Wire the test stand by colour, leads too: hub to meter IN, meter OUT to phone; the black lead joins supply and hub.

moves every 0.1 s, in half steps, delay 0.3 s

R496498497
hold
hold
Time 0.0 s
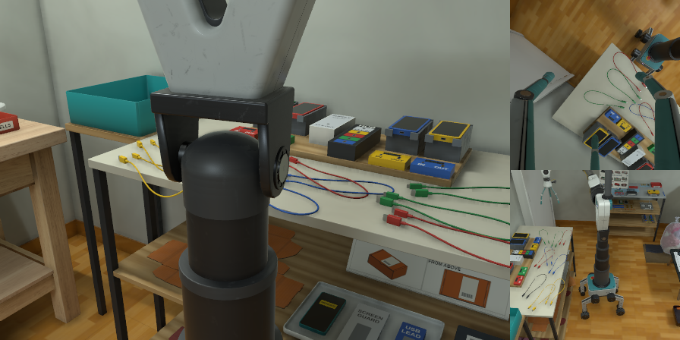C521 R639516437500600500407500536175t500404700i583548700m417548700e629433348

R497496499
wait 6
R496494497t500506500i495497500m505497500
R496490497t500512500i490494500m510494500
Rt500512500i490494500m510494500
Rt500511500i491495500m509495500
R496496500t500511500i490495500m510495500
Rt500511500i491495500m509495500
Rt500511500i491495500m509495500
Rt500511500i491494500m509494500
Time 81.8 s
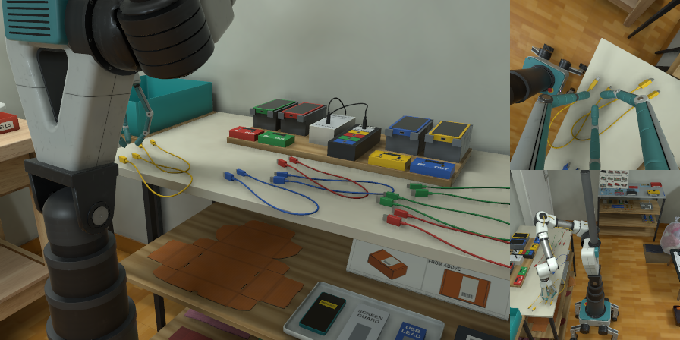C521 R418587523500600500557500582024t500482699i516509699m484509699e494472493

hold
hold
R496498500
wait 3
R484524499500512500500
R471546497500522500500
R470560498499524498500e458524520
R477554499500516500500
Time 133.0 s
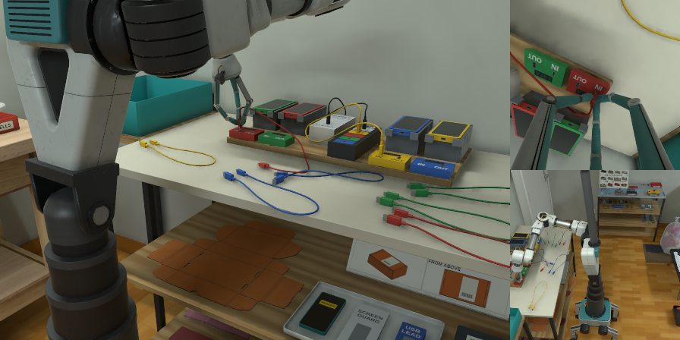C521 R486586567519595523421501562002t500490698i504505698m497505697e530495482

R496502497
R497504499
R497506499
R497506499
hold
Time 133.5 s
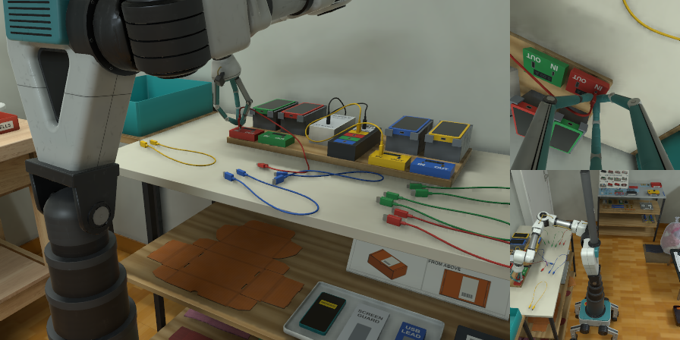C521 R486586567520595526421500561002t500490698i504505698m497505697e531495481

R497504499
hold
hold
R497506499
R497508499501502502500
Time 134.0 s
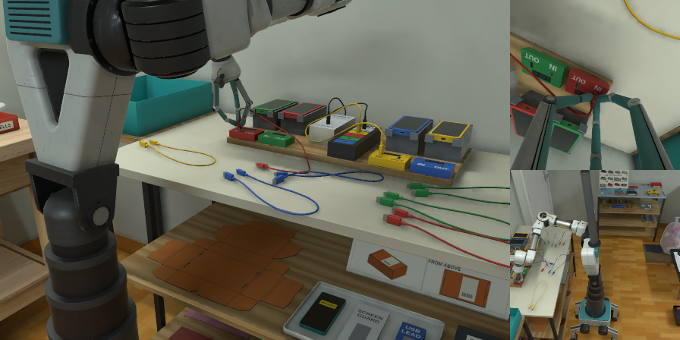C521 R486586567520594526421500561002t500490698i504505698m497505697e531495481

R497510499
R497512499
R497512499498502501500
hold
hold
hold
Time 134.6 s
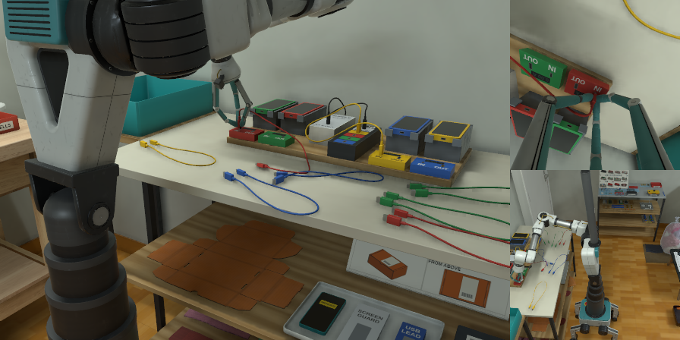C521 R486587567519594527421499562002t500490698i504505698m497505696e531496481

R497508499500508500500
R497508499500516500500
R496508500500520500500
R496510500497516499500
R497510499497504499500
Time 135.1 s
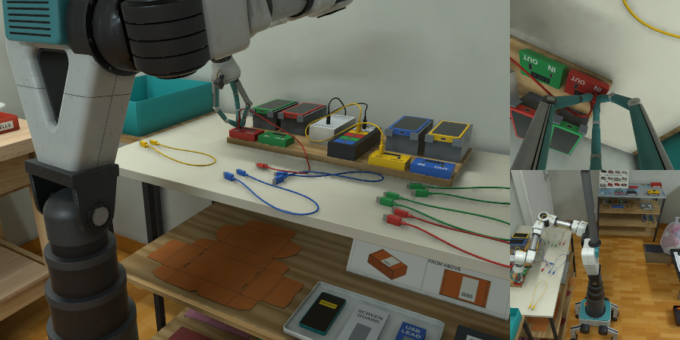C521 R486587567520594526423499564002t500490698i504504698m497505696e530496482

R498510496498490501500
R500510496500484500500
R500510496500482500500e511502492
R500508496500482500500e510500493
R501506497498480501500
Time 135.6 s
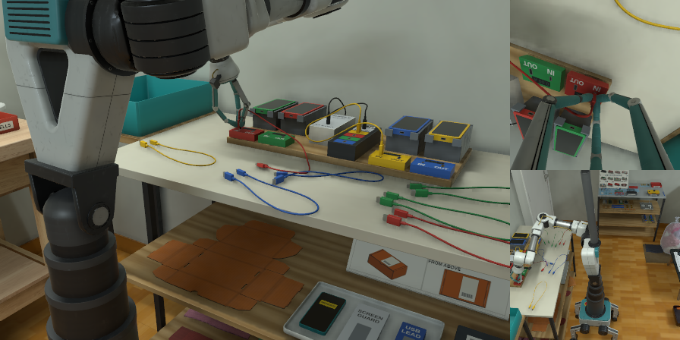C521 R486587567522594525427499568002t500490698i504504698m498505696e530496483

R501504497498480501500
R499504498498484501500
R499504498500496500500
R497504499500508500500
R497506499500516500500
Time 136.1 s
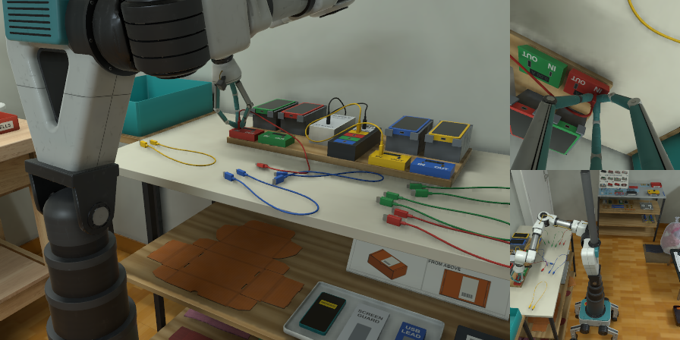C521 R486588567518594528418499557002t500490698i504505698m498505696e532496480

R497506499499518498500
hold
hold
hold
hold
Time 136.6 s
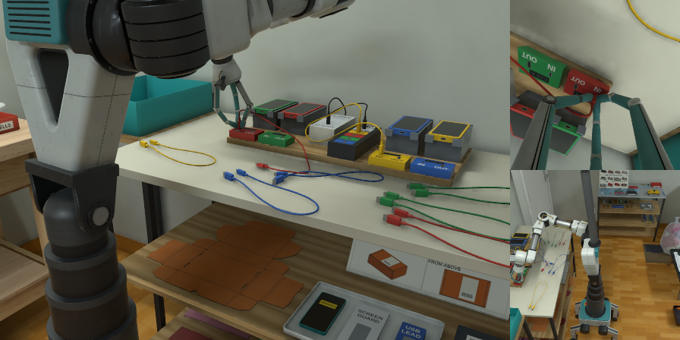C521 R486588567519594527421499561002t500490698i504505698m498505696e531496481

R499506498
R499508498
hold
hold
R499502498
R497498499
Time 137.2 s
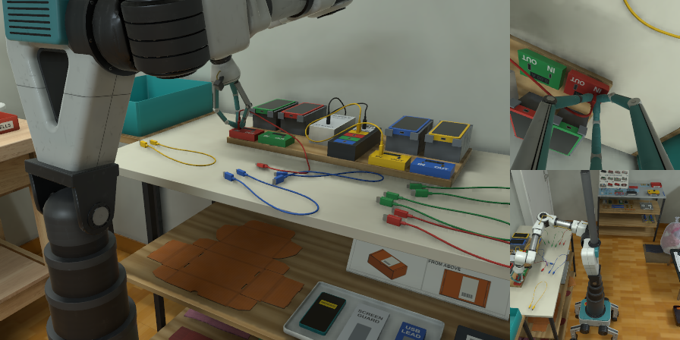C521 R486588567520594527421499562002t500490698i504505698m497505696e531496481

hold
R497498499t500523491i473482485m524483487
R497496499t500508497i490494496m509494496
R497494499t500499500i500501500m499500500
Rt500499500i501500500m499501500
R499494498t500501500i499499500m500499500
R499488498t500501499i499499499m500499499
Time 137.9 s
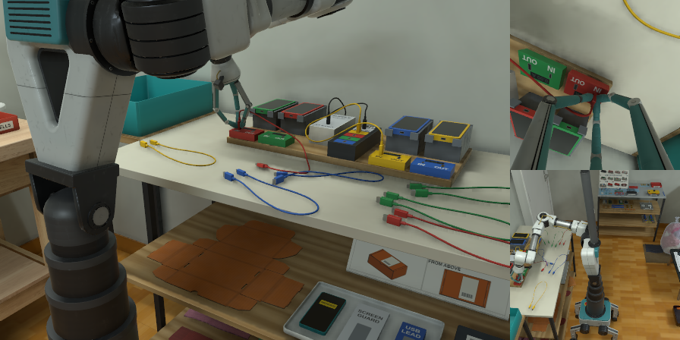C521 R486588567520594526422499562003t500489698i505505699m497506697e531496481

R497478499t500497499i502501499m498501499
R496462497t500490500i511505500m489504501
R495446496t500494501i508503500m491502502e501472493
R494432492t500492501i510504500m489503502e501458488
R490422489t500492501i508503500m491504501
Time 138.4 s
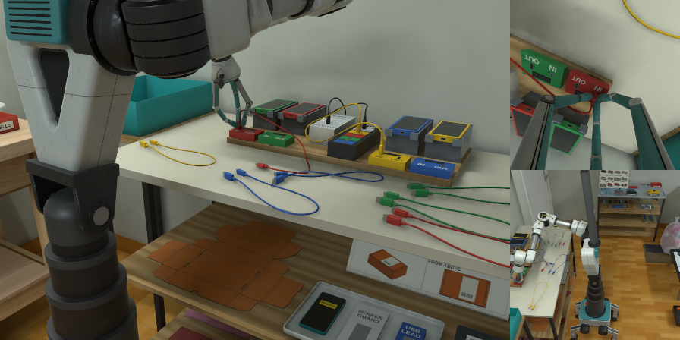C521 R486585567520594526422499562010t500486698i507507698m494507696e531494481

R489422488t500494501
R492430489t500498501i504502501m496502501
R494454492
hold
hold
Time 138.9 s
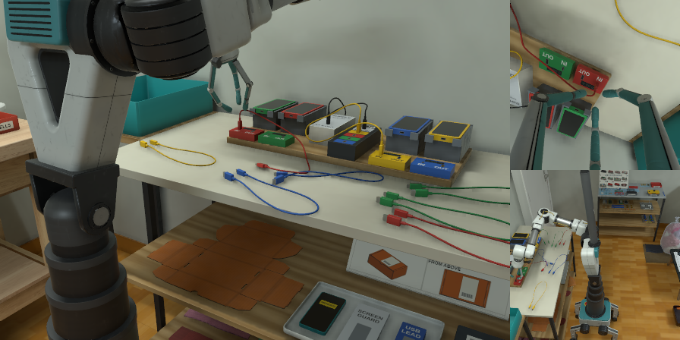C521 R485570565520594527422499562039t500473699i522513699m479513699e531485478

hold
R508502480499518507500t500504500i497498500m503498500
R517504459501536515500t500509500i492495500m508495500
R529508435500556522500t500504499i496497499m504497499e548504457
R536512422501568524500t500514496i483490494m517490494
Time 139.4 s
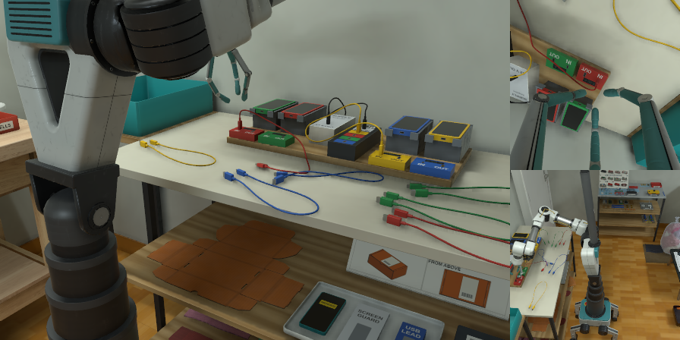C521 R485566564520594526422499562040t500473700i523513700m478513700e531484478

R539514414500576525500t500505500i497498500m503498500
R540520412497578524500t500506499i493496498m507496498
R542524412496578522500t500515494i481489492m519489492
R542528412493580522500t500498501i503502502m497502502e553516434
R541530411494580519500i508505504
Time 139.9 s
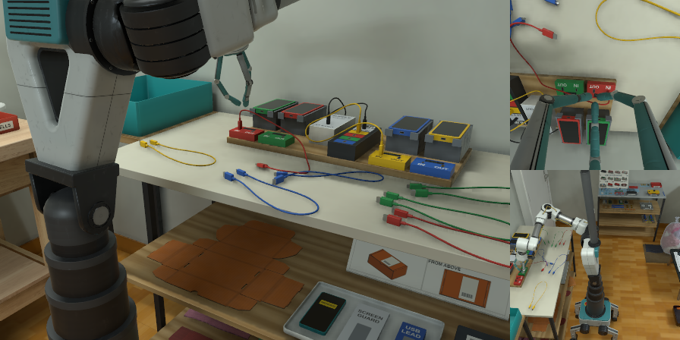C521 R491569549514597519459488590011t500487698i510506698m490506698e543486466

R540530412492580520500
R540532412491580518500
R540532413490580516500
R537534420490574512500e536522431
R530534432491566509500e527516443
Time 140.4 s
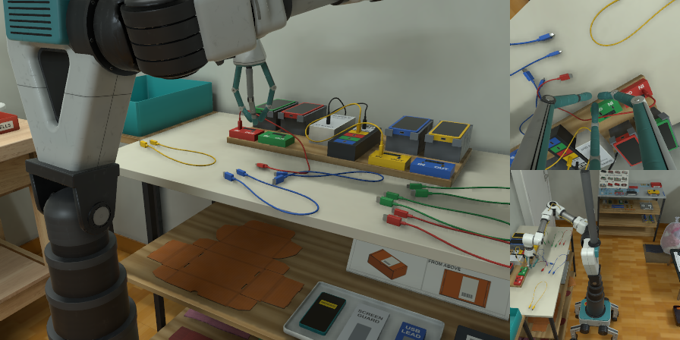C521 R500576528507599509520490597016t500485699i512507699m488507700e554490450

R521538453492552506500
R512538471493538504500
R504528487495522503500
hold
hold
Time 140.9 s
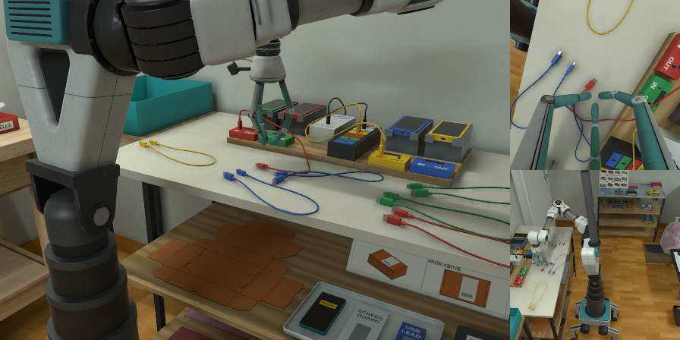C521 R507584513500600501565499576017t500485699i513507699m487507700e560494439

hold
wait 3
R501498497
R504498495
hold
hold
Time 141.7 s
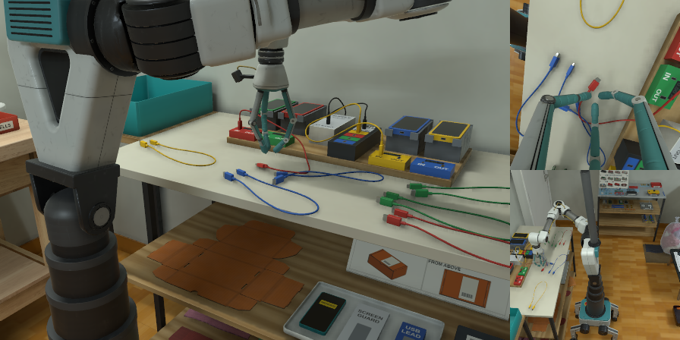C521 R507587511499600500570501571017t500485699i513507699m487507700e560496439

hold
hold
B496502500
B485507500
B471513500
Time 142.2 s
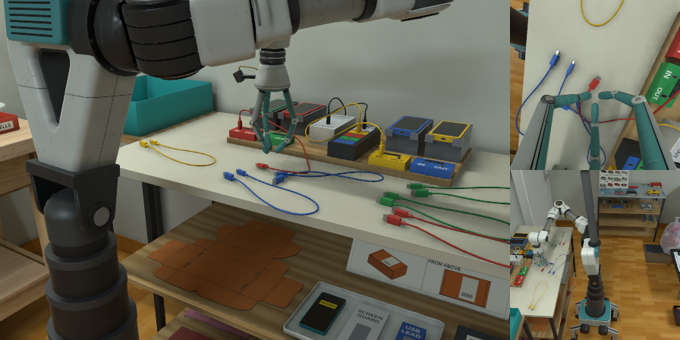C521 R508587511499600500570501571017t500485699i513507699m487507700e560496438

B460519501
B455522501
B456521500
B463517500
B476511500
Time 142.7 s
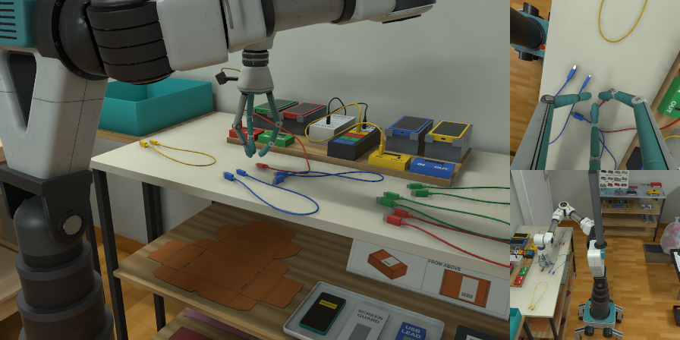C521 R493587501499600500570501571017t500485699i513507699m487507700e545495429

hold
hold
hold
hold
hold
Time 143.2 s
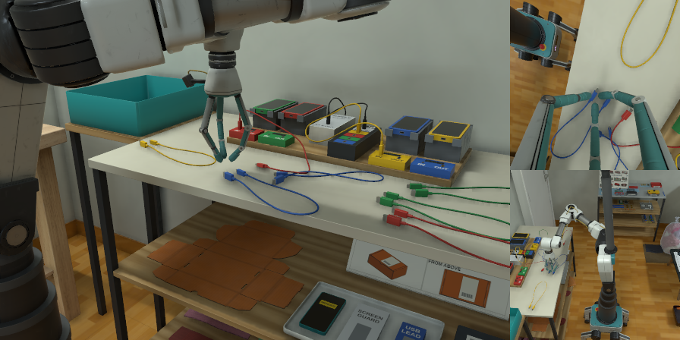C521 R482587495500600500570501571017t500485699i513507699m487507700e535496421

hold
hold
hold
hold
hold
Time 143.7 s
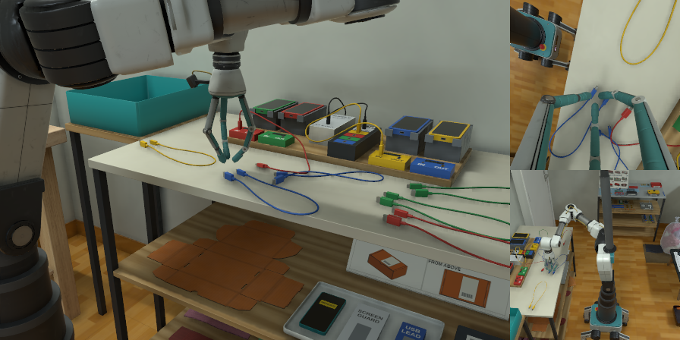C521 R483587495499600500570501571017t500485699i513507699m487507700e535496422

R508498507500518500500
R518498513500538500500
R532498522500558500500
R538498525499570498500
R544498529499578498500e501496497
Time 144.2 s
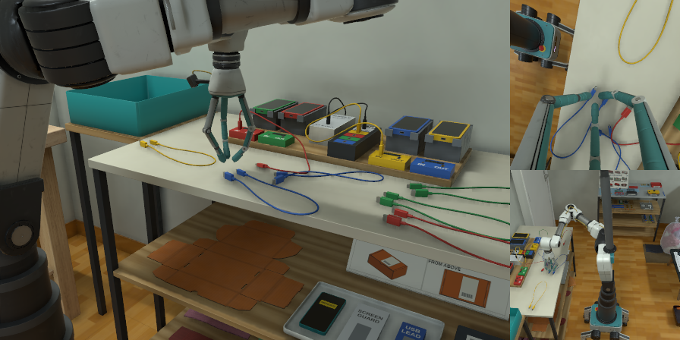C521 R484587496499600500577501564017t500485699i513507699m487507700e535496422

R544498529499580498500
R544496529502580499500
R543496530502578499500
R539498527502574499500
R535498524499566498500
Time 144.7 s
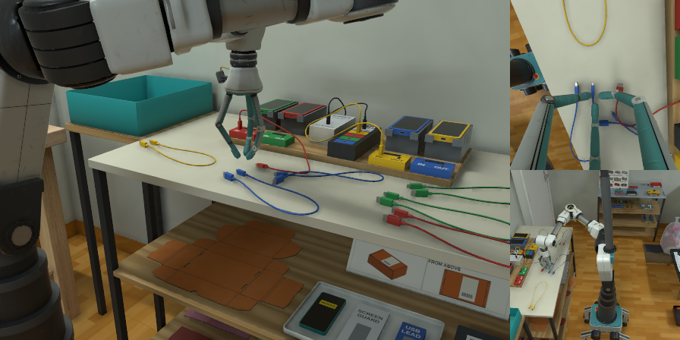C521 R493587502499600499598501518017t500485699i513507699m487507700e535496422

R528498519499552498500
R519496515501538497500e499498503
R511496508502524499500e498494501
Re499494498
hold
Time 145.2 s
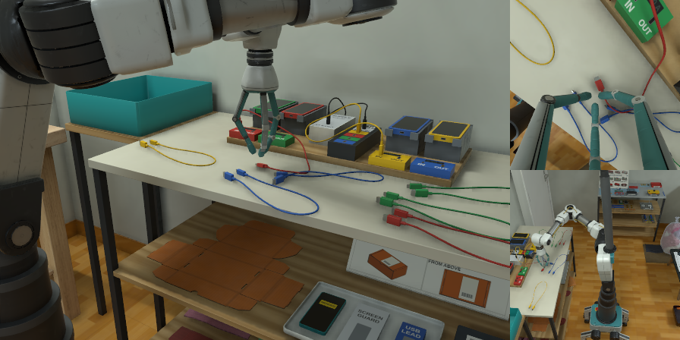C521 R502587507500600499595500468017t500485699i513507699m487507700e535496423

hold
hold
hold
hold
R497502504498478501500t500497500i503502500m497501500
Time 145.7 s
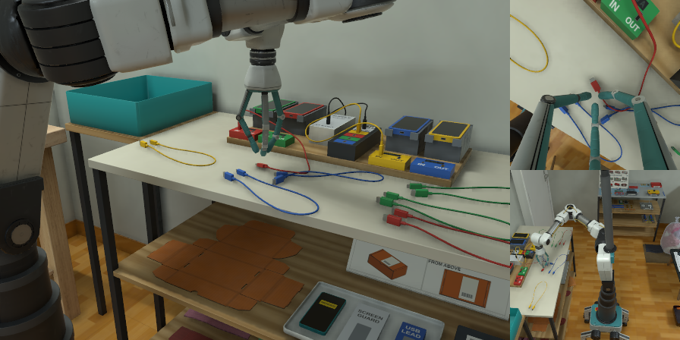C521 R503587508500600500592500461017t500485699i513507699m487507700e534495423

R500508509497454504500t500496500i504502500m496502500
R503512514497432506500m497502500
R507514517497420508500
R505516518497412508500
R505516518498412510500e495520521
R504516516498418510500e493516522
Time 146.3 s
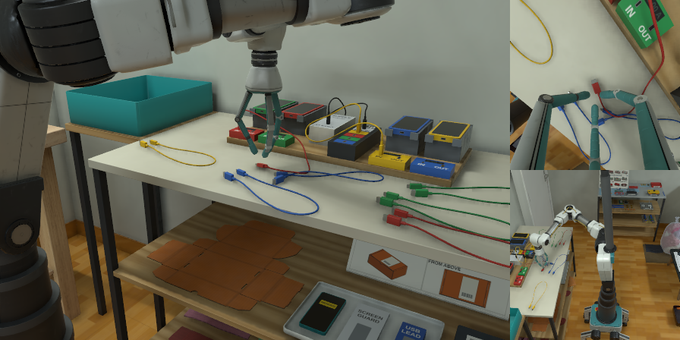C521 R503589509497600498599502489025t500481699i516509699m484509700e534498426

R506514515500428509500
R501518511501444506500
R499526507500462504500
R500526504501480502500
R498518501501492502500
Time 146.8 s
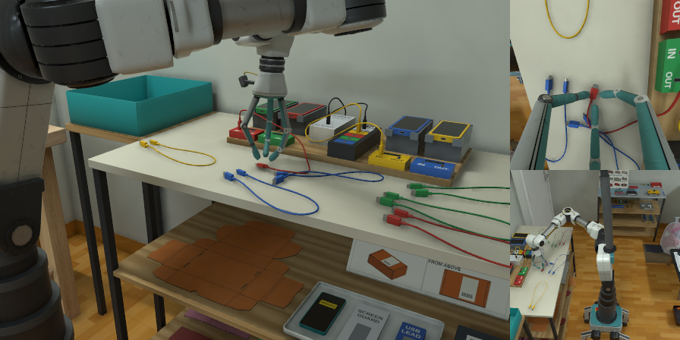C521 R505593513492600494587510548025t500481699i516509699m484510700e533502430

R496510497498498505500
R493506495495500507500
R490506494497500504500
R489504492503500494500t500498501
R485504490510500485500
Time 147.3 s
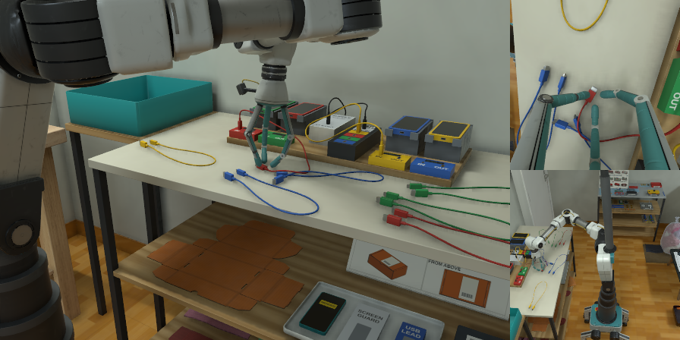C521 R505597513491599493580512559025t500482699i516509699m484510700e532504431

R485504488516502478500t500500501i498499500m503498500
R485504490513502482500t500503499i496498499m505497498
R486500491t500506498i493496498m507496497e505494488
R487498493t500506498i493497498m507496497e501494497
R490498494t500505498i494497498m506496498
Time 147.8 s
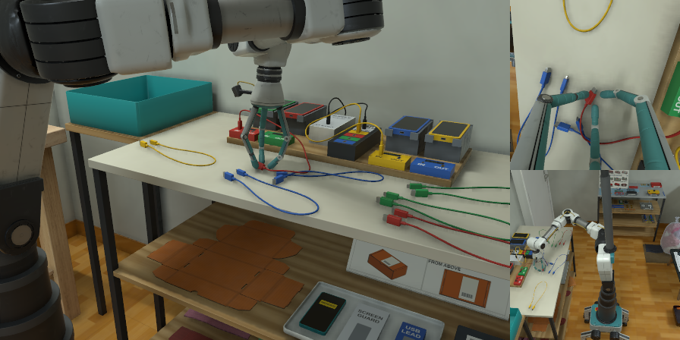C521 R503598512497600498581504559023t500481700i515509699m485509700e534504429

R490496494502500499500t500505499
Rm504497499
R494496497
Rt500505499i497497499
hold
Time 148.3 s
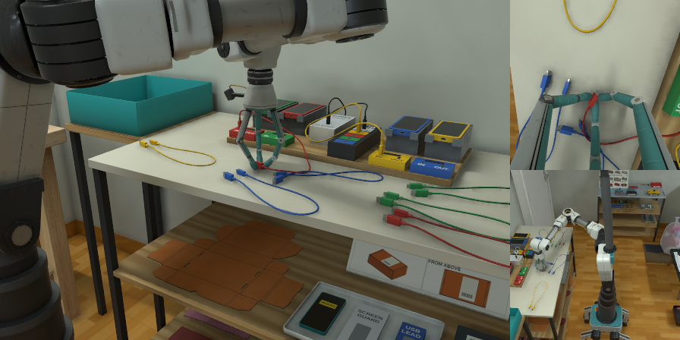C521 R501598511500600500581500559010t500486698i508506697m492505697e534503428

Rm503496499
hold
hold
R503466501500486500500t500510497i492494497m508493497
R510438502500468500500t500516494i485490493m515489493
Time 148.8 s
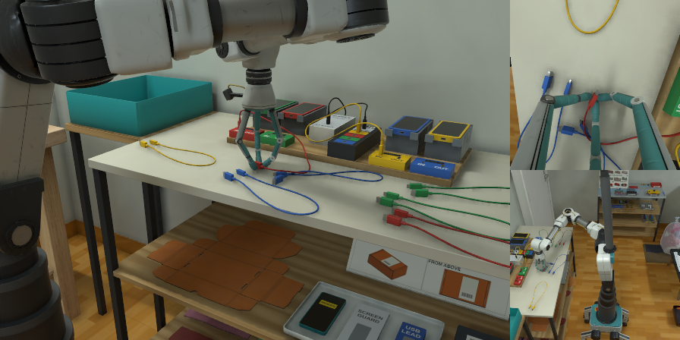C521 R501598511500600500581500559008t500487698i508505697m493505697e534503428

R528424506500446500500t500517494m515489493
R543432509499432498500t500517494i486490494m514488493
R559448514499422498500e502482490
R565460516498418501500i487489494e501486493
R568468514498416501500
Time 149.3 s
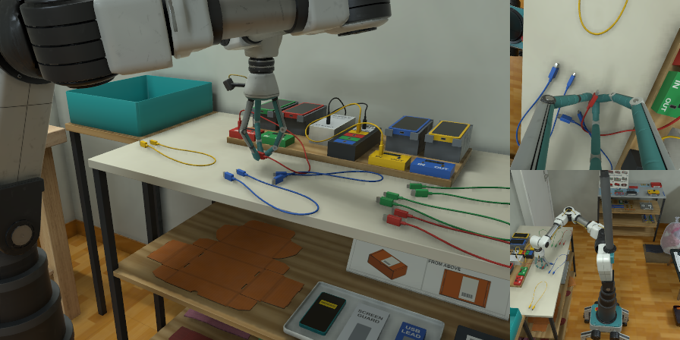C521 R503590511500600500570500571004t500488698i505505696m496505697e534500426

R568470514500416500500
R566470515499418498500
R566470515499418498500m513487493
R567472517499416498500e497498504
R566476515499416498500
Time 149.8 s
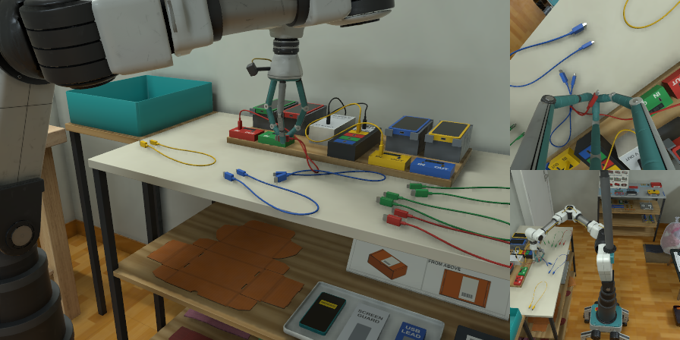C521 R518581514500600500516500599004t500488698i505505697m496505697e534497424

R566480515502416499500t500517494i488488494m513486493
R562486515502418499500
R554500512500424500500
R543512509499432498500e496514513
R526528507499444498500e497516511
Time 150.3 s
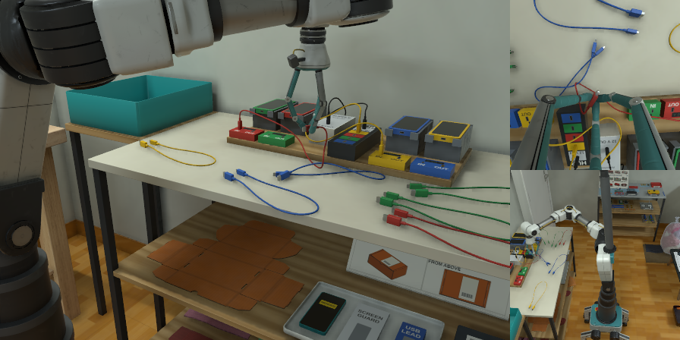C521 R535576517500600500449500586004t500488698i505504697m495504697e534498425

R513536502501458497500
R503528501502476499500
R499514498i489488494m512486493
hold
hold
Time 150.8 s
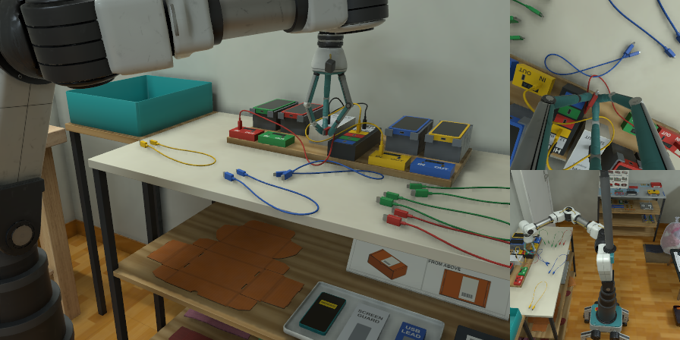C521 R542580519500600499418501558004t500488698i505504697m496504697e534500427

hold
hold
hold
R497510499498498501500i490487494m511485493
R498522501
R496530502
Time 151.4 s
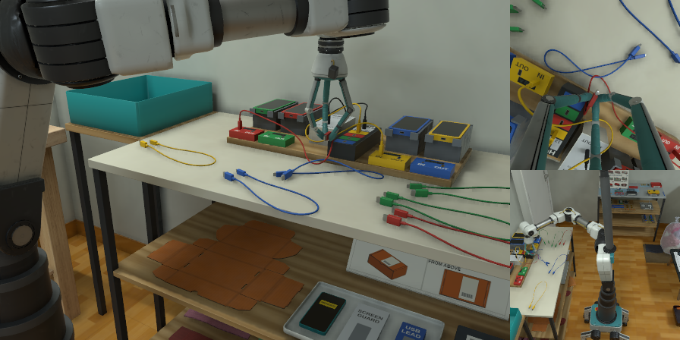C521 R543582519500600500416500554004t500488698i505504697m496504697e534501427

R498528501i485491493m515490493
R497526499
R499528503
R501524506
R503518510
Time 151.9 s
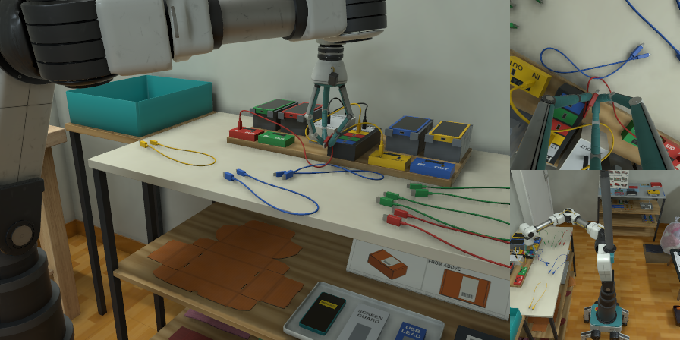C521 R543587519500600500415500553003t500488698i505504697m497504696e534503428

R504512507i484489492
hold
R499502503m514488493
hold
hold
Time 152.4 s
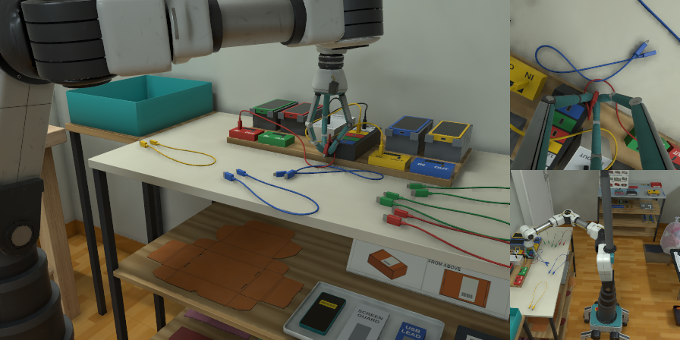C521 R543591520500600499415500553004t500489698i505505697m498505696e533506430

R500498504
R501498506
hold
Ri484489492
hold
